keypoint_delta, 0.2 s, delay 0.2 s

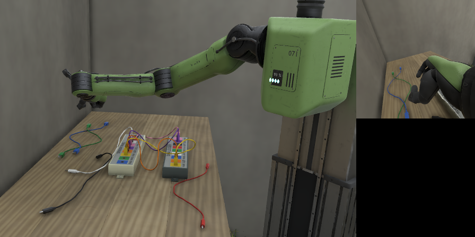R -332 340 1334, -44 73 52, 65 -14 75, 14, tips 17 26 107, 17 68 107, 7 43 75, -10 40 66. Base. Camera 543, 1 27 96, 100 -4 0

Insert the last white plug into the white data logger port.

R534511454474491472450487475t500501500i500500500m500500500r500500500 B500500500
